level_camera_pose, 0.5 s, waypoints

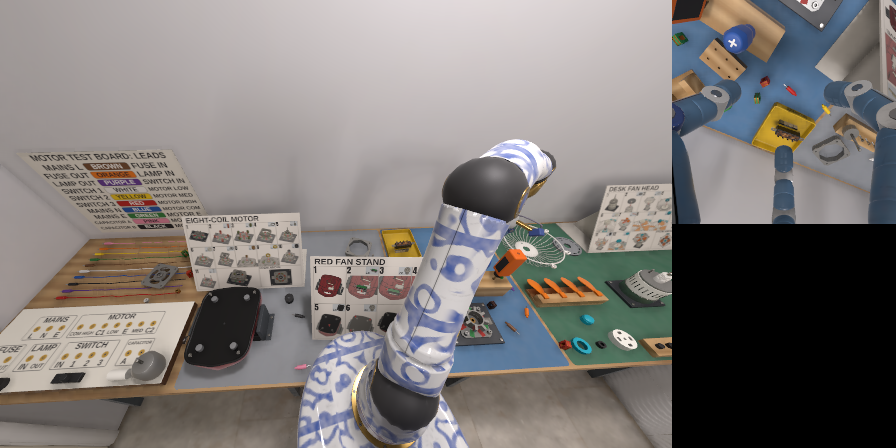R 438 516 444, -1 100 0, -100 -1 -7, 73, tips 0 -46 147, 38 22 147, -38 22 147. Base. Head -15 45. Camera 1612, 0 71 71, 100 0 0
R610629361499600500400499493073t500500500i500500500m500500500 B500500500 E500500

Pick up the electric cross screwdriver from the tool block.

R648636362500600500404500472070t500504500i499500499m501500499 E501500
